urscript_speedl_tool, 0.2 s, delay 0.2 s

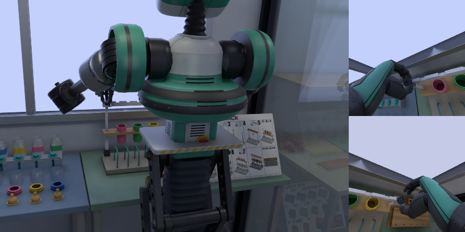R -2 409 1601, 0 100 0, -1 0 100, 38, tips 14 20 124, 24 73 126, 7 73 125, -9 40 66, -21 39 60. L -284 435 1502, 1 100 0, 59 0 -81, 19, tips 16 -31 124, 24 -63 125, 7 -67 125, -10 -41 57, -21 -41 52. Base. Camera 724, 2 31 95, 100 -6 0

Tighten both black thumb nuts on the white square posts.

speedl(in_tool([0.000, 0.000, 0.000, 0.00, 0.00, 0.00]), a=5) # right
rq_move(154) # right
set_thumb([0.000, 0.000, 0.000]) # right
set_index([0.000, 0.000, 0.000]) # right
set_middle([0.000, 0.000, 0.000]) # right
set_ring([0.000, 0.000, 0.000]) # right
set_little([0.000, 0.000, 0.000]) # right
speedl(in_tool([0.000, 0.000, 0.000, -0.01, -0.01, 0.69]), a=5) # left
rq_move(248) # left
set_thumb([-0.007, 0.006, 0.004]) # left
set_index([0.000, 0.000, 0.000]) # left
set_middle([0.002, -0.004, 0.005]) # left
set_ring([-0.002, -0.005, -0.003]) # left
set_little([0.000, 0.000, 0.000]) # left
set_base([0.000, 0.000, 0.00])
